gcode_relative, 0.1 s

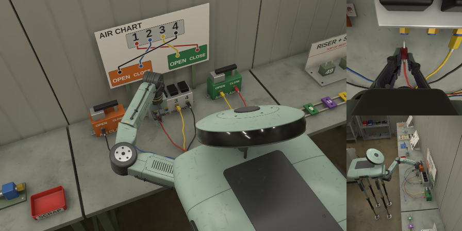R 716 85 900, 3 -1 -100, 0 -100 1, 14. Base. Camera -269 303 1996, 65 -19 -73, -36 -93 -7

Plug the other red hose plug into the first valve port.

G91 G1 X1.3 Y-0.7 Z-0.1 A0.0 B0.0 C0.0 S0.0
